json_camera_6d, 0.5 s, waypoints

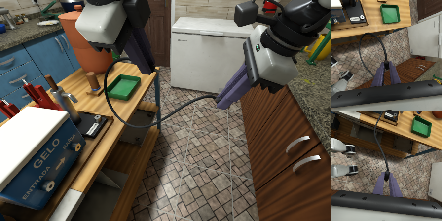R 152 -25 382, -23 52 82, 19 -81 56, 17. L -44 -109 344, 19 31 93, 31 -92 24, 17. Base. Head -5 44. Camera 525, 0 -72 -70
{"right": {"position": [0.152, -0.025, 0.382], "rotation": [-0.954, -0.287, -0.082, 0.194, -0.806, 0.559], "gripper": 0.017}, "left": {"position": [-0.044, -0.109, 0.344], "rotation": [-0.931, -0.244, 0.273, 0.311, -0.920, 0.237], "gripper": 0.017}, "base": [0.000, 0.000, 0.000], "head": [-0.087, 0.770]}

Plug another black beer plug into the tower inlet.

{"right": {"position": [0.152, -0.025, 0.381], "rotation": [-0.954, -0.287, -0.083, 0.194, -0.807, 0.558], "gripper": 0.000}, "left": {"position": [-0.044, -0.109, 0.343], "rotation": [-0.931, -0.245, 0.271, 0.311, -0.920, 0.236], "gripper": 0.000}, "base": [0.072, 0.002, 0.062], "head": [-0.085, 0.769]}
